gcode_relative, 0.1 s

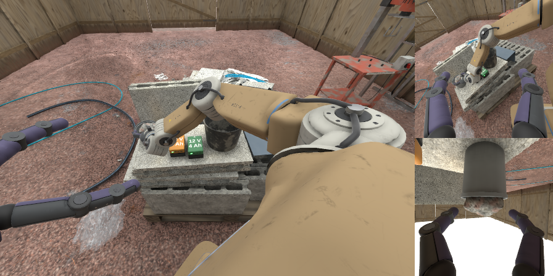R 658 -321 753, 86 -34 -37, 37 93 2, 97, tips 0 -57 146, 0 56 147. L 294 -68 1090, 19 -91 -38, -96 -9 -26, 126, tips 0 75 146, 0 -74 147. Camera 85 -63 1261, 44 -55 -71, -78 -63 0

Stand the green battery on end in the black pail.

T1 G91 G1 X-11.9 Y-1.6 Z3.4 A4.0 B-1.1 C-2.4 S96.7
